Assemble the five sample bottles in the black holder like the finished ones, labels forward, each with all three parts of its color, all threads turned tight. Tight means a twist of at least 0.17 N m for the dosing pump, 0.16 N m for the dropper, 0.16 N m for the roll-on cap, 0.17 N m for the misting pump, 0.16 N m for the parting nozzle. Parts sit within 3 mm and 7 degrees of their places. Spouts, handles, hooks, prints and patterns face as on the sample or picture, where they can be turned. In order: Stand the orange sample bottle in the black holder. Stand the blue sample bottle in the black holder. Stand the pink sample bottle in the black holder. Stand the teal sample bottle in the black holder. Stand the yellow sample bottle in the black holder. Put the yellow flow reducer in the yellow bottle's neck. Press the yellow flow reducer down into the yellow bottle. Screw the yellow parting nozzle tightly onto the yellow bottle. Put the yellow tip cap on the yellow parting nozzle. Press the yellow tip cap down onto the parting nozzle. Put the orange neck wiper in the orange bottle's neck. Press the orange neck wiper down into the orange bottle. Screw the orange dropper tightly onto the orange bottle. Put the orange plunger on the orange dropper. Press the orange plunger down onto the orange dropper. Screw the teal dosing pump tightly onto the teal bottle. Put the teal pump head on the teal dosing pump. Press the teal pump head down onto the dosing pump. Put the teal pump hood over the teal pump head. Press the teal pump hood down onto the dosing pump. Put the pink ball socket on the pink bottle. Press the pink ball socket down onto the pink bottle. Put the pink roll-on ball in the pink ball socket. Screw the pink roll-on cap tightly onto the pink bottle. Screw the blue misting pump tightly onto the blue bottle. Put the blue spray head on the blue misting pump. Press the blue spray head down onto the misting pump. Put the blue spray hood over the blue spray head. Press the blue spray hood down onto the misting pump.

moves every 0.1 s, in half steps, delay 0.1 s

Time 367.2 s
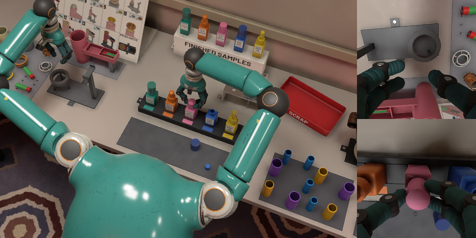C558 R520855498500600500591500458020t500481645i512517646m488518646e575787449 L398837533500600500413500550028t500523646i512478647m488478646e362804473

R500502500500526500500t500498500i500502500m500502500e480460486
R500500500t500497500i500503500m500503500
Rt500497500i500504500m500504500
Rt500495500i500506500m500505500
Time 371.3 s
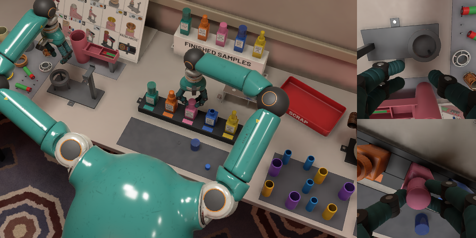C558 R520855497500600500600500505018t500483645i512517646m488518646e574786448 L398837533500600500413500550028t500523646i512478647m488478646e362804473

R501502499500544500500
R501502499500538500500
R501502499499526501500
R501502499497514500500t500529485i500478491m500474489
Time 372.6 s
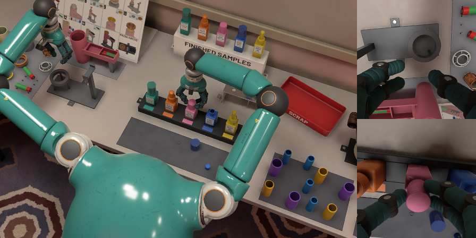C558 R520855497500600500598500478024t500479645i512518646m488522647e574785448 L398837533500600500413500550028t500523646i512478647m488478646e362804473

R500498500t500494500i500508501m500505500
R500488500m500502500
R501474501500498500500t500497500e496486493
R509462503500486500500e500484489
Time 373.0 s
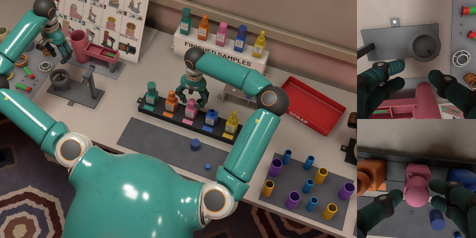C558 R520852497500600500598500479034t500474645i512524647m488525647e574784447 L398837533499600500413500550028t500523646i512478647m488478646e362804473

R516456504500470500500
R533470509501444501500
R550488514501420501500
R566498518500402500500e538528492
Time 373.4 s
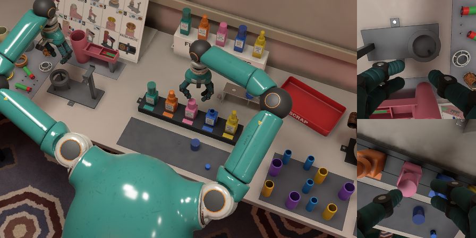C558 R529846500500600500596500527034t500474645i512525647m488525647e578785445 L398837533500600500413500550028t500523646i512478647m488478646e362804472

R573500519500394500500e538528489
R578500519501390501500e539530488
R580502521501390501500e538532486
R578500522503390500500e531528488
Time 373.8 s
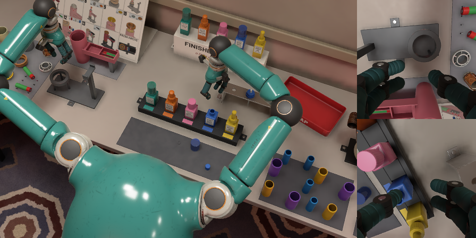C558 R543846503500600500556500583034t500474645i512525647m488525647e586792442 L398837533500600500413500550028t500523646i512478647m488478646e362804472

R577500521503392500500e525524491
R577500521500394500500e521522492
R576502522500394500500e518522492
R573502522503394500500e514520497
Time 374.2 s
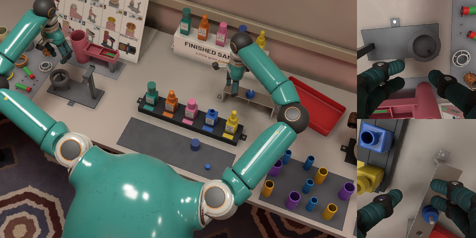C558 R562846508500600500471500596034t500474645i512525647m488525647e591797441 L398837533500600500413500550028t500523646i512478647m488478646e362804472

R571500521503396500500e511516497
R563506518501406499500
R547512514501420499500
R530520509500444500500
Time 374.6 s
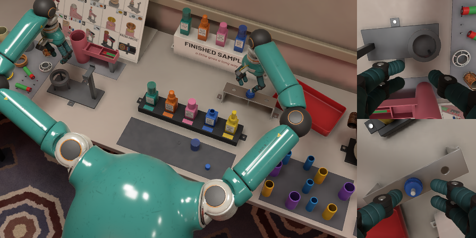C558 R574847511500600500422500563034t500474645i512525647m488525647e593801441 L398837533500600500413500550028t500523646i512478647m488478646e362804472

R517518505500468500500
R506512503
R501504501501496499500
hold
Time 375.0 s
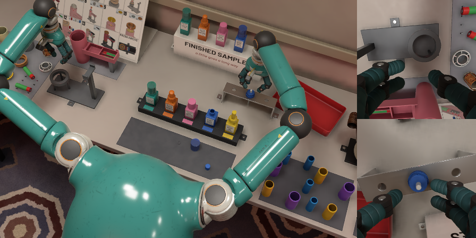C558 R576850512500600500414500551034t500474645i512525647m488525647e594803441 L398837533500600500413500550028t500523646i512478647m488478646e362804472

R500500500500500500500
hold
R499500499500492500500
R499500499500478500500
R500502500500458500500
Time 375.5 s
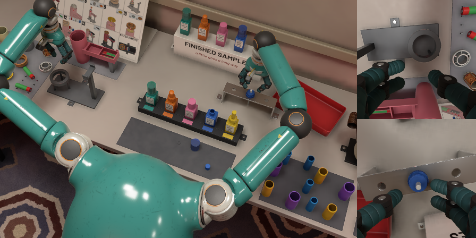C558 R576850512500600500412500547034t500474645i512525647m488525647e594803441 L398837533500600500413500550028t500523646i512478647m488478646e362804472

R501504501500440500500e500502500
R501514501500450500500
R500526500500474500500
R500532500500490500500
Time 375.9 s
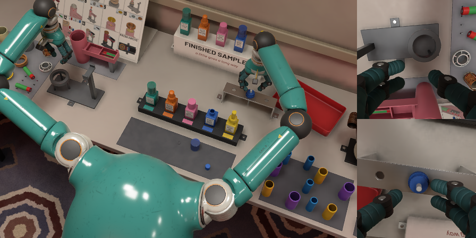C558 R576852512500600500401500514034t500474645i512525647m488525647e595805441 L398837533500600500413500550028t500523646i512478647m488478646e362804472

R500530500t500501500i500498500m500497500
R500522500t500504500i500495500m500494500
R500512500i500495500
Rt500504500i500495500m500494500
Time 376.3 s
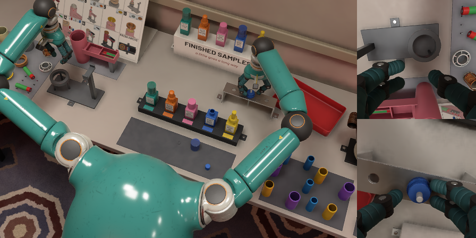C558 R576858512500600500401500511029t500476645i512522647m488522647e596807441 L398837533500600500413500550028t500523646i512478647m488478646e362804472

Rt500504501i500495500m500494500
Rt500504501i500494500m500494500
Rt500505500i500499500m500500499
Rt500503499i500498499m500497499
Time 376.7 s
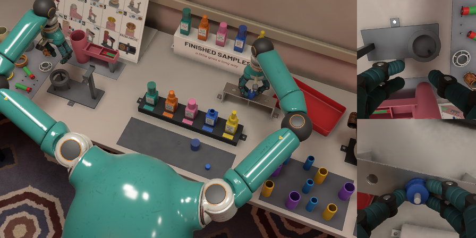C558 R576858512500600500401500511022t500479646i512518647m488518648e595807441 L398837533500600500413500550028t500523646i512478647m488478646e362804472

R501494499t500506497i500495498m500494498
R500484500t500508496i500492497m500490497
R500456500m500491497
R500428500t500509497i500492497
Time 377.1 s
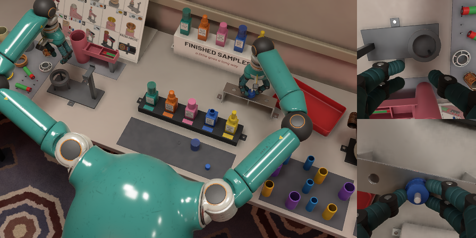C558 R576853512500600500401500512020t500481645i512518647m488517647e595805441 L398837533499600500413500550028t500523646i512478647m488478646e362804472

R500410500e479458505
R499408501500498500500e475458506
R494424497500480500500e479466505
R486452492500454500500
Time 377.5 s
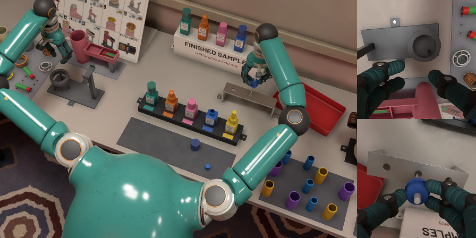C558 R576836512500600500400500509020t500481645i512518646m488517647e590797442 L398837533499600500413500550028t500523646i512478647m488478646e362804472

R471476484500428500500
R454492473500406500500
R441500463500394500500e511500488
R430500458500390500500e507496490
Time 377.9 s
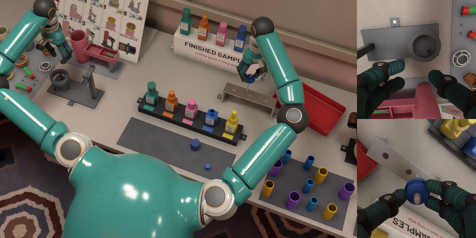C558 R566832506501600500417500444020t500481645i512518646m488517647e591797440 L398837533500600500413500550028t500523646i512478647m488478646e362804472

R424498455500390500500e504502496
R424500452501390501500e503504500
R427500455501390501500e500500500
R429500455501390501500e496504507
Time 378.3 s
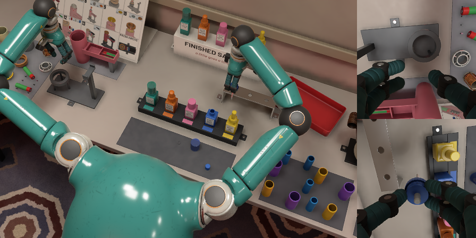C558 R552832498501600501475501403020t500481645i512518646m488517647e592797440 L398837533500600500413500550028t500523646i512478647m488478646e362804473

R440500462500394500500e495510511
R454502470499400501500e493510513
R470506482499422501500e496506507
R484512491500452503500e503512503
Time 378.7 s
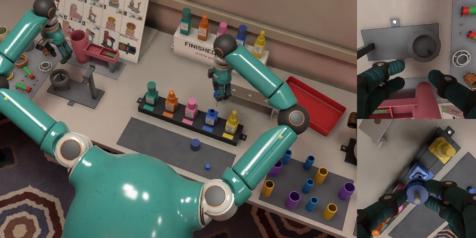C558 R540832491500600501549501413020t500481645i512518646m488517647e591798442 L398837533500600500413500550028t500523646i512478647m488478646e362804472

R494512497499478501500e503512503
R500506500500494500500e501506501
Re501500499
hold
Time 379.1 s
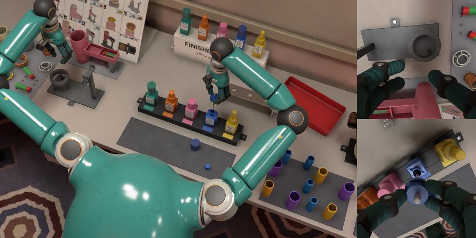C558 R538834490500600501562501422020t500481645i512518646m488517647e591800442 L398837533499600500413500550028t500523646i512478647m488478646e362804473

hold
R500502500500496500500
R499504499501490499500
R499508499501486499500
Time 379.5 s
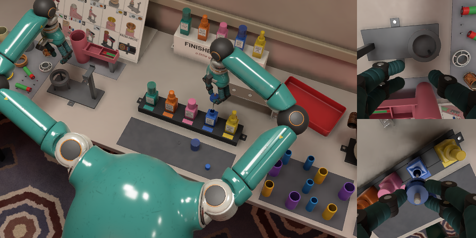C558 R538834490500600502564501423020t500481645i512518646m488517647e591800442 L398837533500600500413500550028t500523646i512478647m488478646e362804473

R497512500500484497500
R499524501500488497500
R500540500500496500500
R501554499
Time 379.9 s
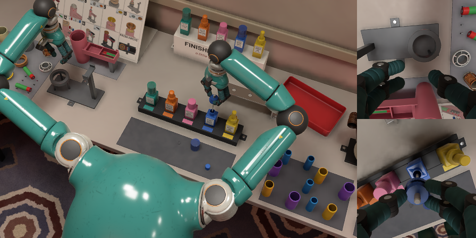C558 R538838490502600502571500429020t500481645i512518646m488517647e592803443 L398837533500600500413500550028t500523646i512478647m488478646e362804473

R500560500e513520495
R500554500e508516497
R500544500e510522498
R500532500e503516503
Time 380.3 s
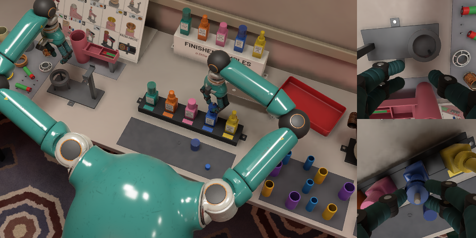C558 R538850490501600502570500429020t500481645i512518646m488517647e594808443 L398837533500600500413500550028t500523646i512478647m488478646e362804473

R500522500
R500516500
R500508500
R500504500
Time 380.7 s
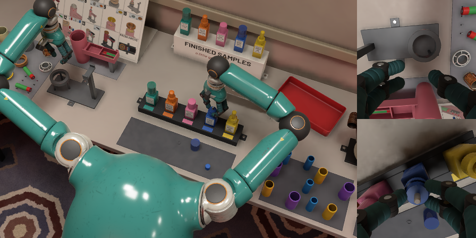C558 R538855490501600502570501429020t500481645i512518646m488517647e595809443 L398837533499600500413500550028t500523646i512478647m488478646e362804473

hold
hold
R501502501500514500500t500511496i500492498m500491497
R501502501500534500500t500516494i500488497m500487496
R501502501499566499500t500517493i500488496m500487495
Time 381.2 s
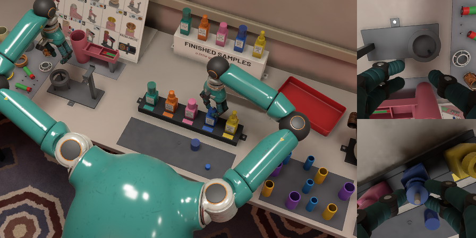C558 R538855490501600502565501424019t500481645i512517646m488517647e595809443 L398837533500600500413500550028t500523646i512478647m488478646e362804473

R501502501499596499500m500486495e497490500
R500502503499612499500
R501502501499618499500e496484499
R503502503500618497500t500514494i500489496m500487495
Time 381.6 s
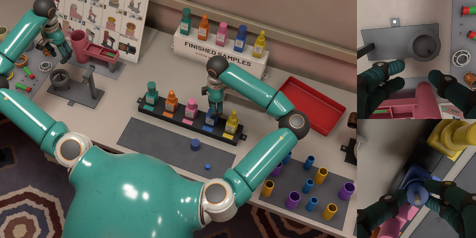C558 R538855490502600500500500400019t500481645i512517647m488517647e594807443 L398837533500600500413500550028t500523646i512478647m488478646e362804472

R504502501500618497500t500516494i500488496m500486495
R503502500500618500500e501486493
R504502501500618500500
R504502501499618499500e498482493
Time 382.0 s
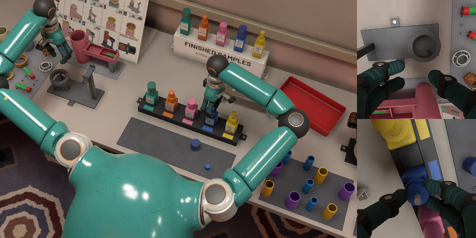C558 R539855490501600499423500436019t500481645i512517647m488517647e593804442 L398837533500600500413500550028t500523646i512478647m488478646e362804472

R503502500499620499500
R504502498500618497500
R503502497499618499500e501488493
R503502497499618499500
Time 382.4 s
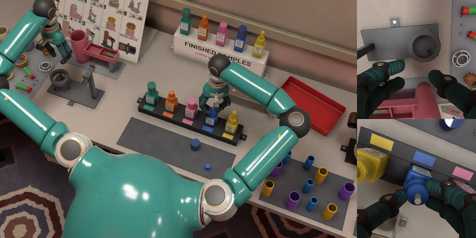C558 R539855490500600498402500519019t500481645i512517647m488517647e594801440 L398837533500600500413500549028t500523646i512478647m488478646e362804473

R503502497497618497500e500482492
R500502497497618497500
R500504497499618499500e498480490
R500502497499618499500
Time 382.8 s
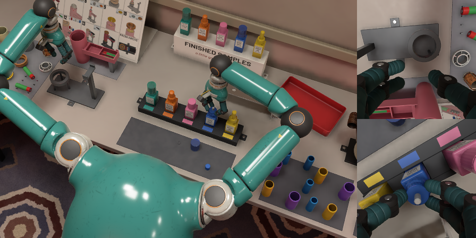C558 R539855490498600498452501588019t500481645i512517647m488517647e593797438 L398837533500600500413500550028t500523646i512478647m488478646e362804472

R500502497499618499500
R500502497499620499500e497482492
R499502499499618499500
R499502499499618499500
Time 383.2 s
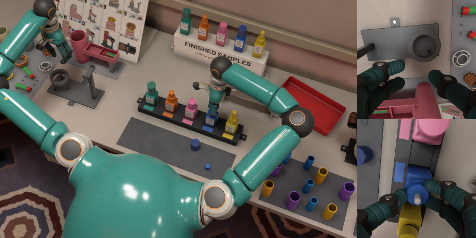C558 R539855489498600501537500593019t500481645i512517647m488517647e593793437 L398837533499600500413500550028t500523646i512478647m488478646e362804473

R497502500497618500500e491478495
R499502501497618500500
R499502501499618499500
R499502501499616499500t500514494i500489496m500487495e489478497
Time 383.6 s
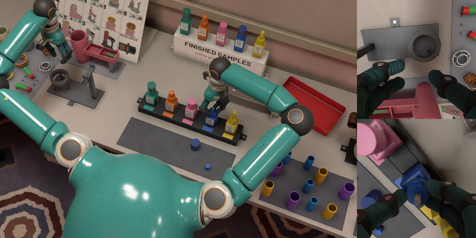C558 R538855489499600502598501520019t500481645i512517647m488517647e591789436 L398837533500600500413500550028t500523646i512478647m488478646e362804473

R499502501500608500500t500511496i500491497m500489497
R499502501500580500500t500504499i500497499m500496499
R499502501500550500500t500499500i500501500m500501500
R499502501500524500500t500498500i500502500m500502500
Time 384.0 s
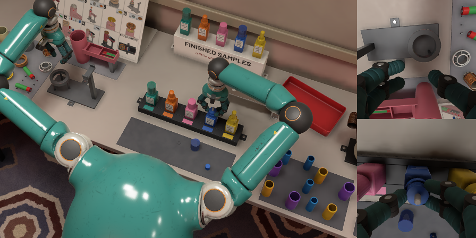C558 R538855490500600502593501464020t500480645i512517647m488517647e589786435 L398837533500600500413500550028t500523646i512478647m488478646e362804472

Rt500497500i500504500m500504500
Rt500496500i500505500m500505500
Rt500495500i500506500m500507500
Rt500497500i500504500m500504500
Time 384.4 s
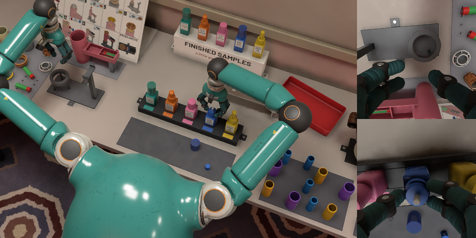C558 R538856490500600502591501458030t500476645i512523647m488523647e589786436 L398837533499600500413500550028t500523646i512478647m488478646e362804472

R500500500500496500500
R500500500500484500500
R500500500500466500500e501502499
R501498499500432500500
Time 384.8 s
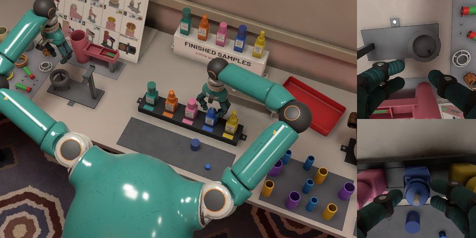C558 R538856490500600502594501466033t500474645i512525647m488525647e589786436 L398837533500600500413500550028t500523646i512478647m488478646e362804472

R501498499500404500500
R501500499500390500500e510518504
R501500499500384503500
R501500499500382503500e507518504
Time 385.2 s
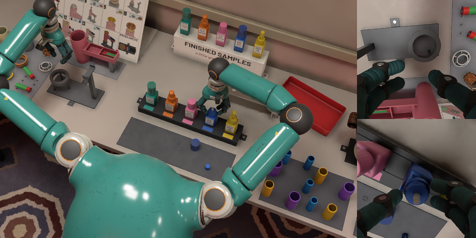C558 R538856489499600502593500536033t500474645i512525647m488525647e592791436 L398837533500600500413500550028t500523646i512478647m488478646e362804472

R501500499500384500500
R500500500500384500500
R501500501501384501500e504516507
R503500500501384501500
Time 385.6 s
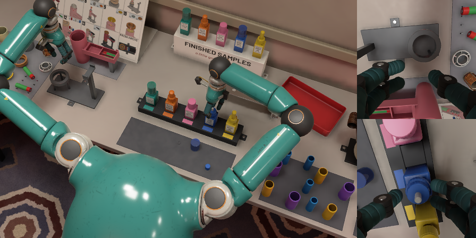C558 R538856489498600499533501594033t500474645i512525647m488525647e593795438 L398837533500600500413500550028t500523646i512478647m488478646e362804473

R503498500501384501500
R501500501501382501500e502516507
R501500501501384501500
R501500501503384500500
